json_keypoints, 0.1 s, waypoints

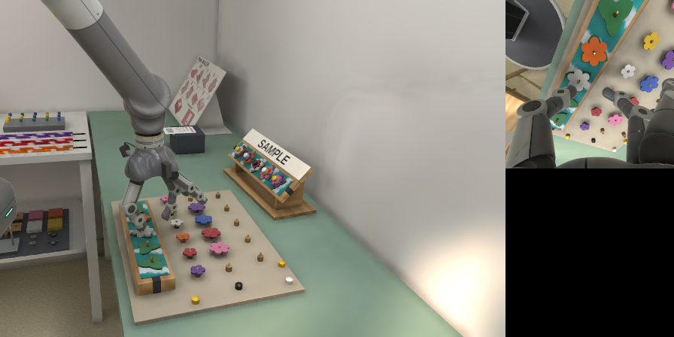R 435 190 85, 3 2 -100, 76 65 4, 46, tips 0 -35 176, 30 122 159, 0 33 178, -30 122 159. Base. Camera 512 -727 585, 14 92 -38, 99 -13 7
{"arm": {"points": [431.1, 187.3, 204.9, 410.1, 168.8, 83.7, 460.0, 211.3, 86.3], "thumb": [0.0, -35.5, 175.6], "index": [30.3, 122.3, 158.9], "middle": [0.0, 33.4, 178.0], "ring": [-30.3, 122.3, 159.0]}, "base": [0.0, 0.0, 0.000]}

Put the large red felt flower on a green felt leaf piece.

{"arm": {"points": [472.0, 195.1, 206.5, 449.6, 178.6, 85.3, 502.6, 216.3, 87.9], "thumb": [0.0, -35.1, 175.5], "index": [30.3, 124.4, 157.0], "middle": [0.0, 33.6, 178.0], "ring": [-30.3, 123.7, 157.6]}, "base": [-0.9, 0.0, 0.000]}
